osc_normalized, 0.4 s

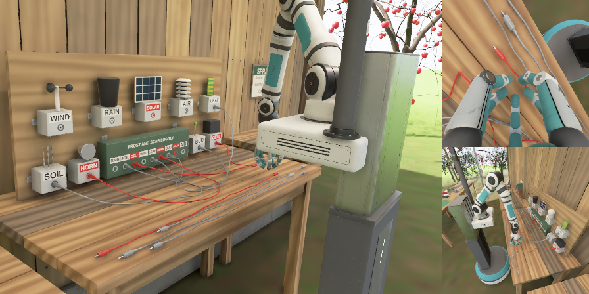R 371 -243 65, 0 -17 -99, -1 99 -17, 30, tips 0 -23 146, 22 -7 147, 14 18 146, -13 18 146, -21 -7 146. Base. Camera -370 1099 514, 58 -78 -25, -79 -60 6

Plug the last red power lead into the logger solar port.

[-0.004, -0.071, -0.038, 0.013, 0.002, 0.014, 0.62, 0.000, 0.000, 0.000, 0.000, 0.000, 0.000, 0.000, 0.000, 0.000, 0.000, 0.000, 0.000, 0.000, 0.000, 0.000, 0.000, 0.000, 0.000]
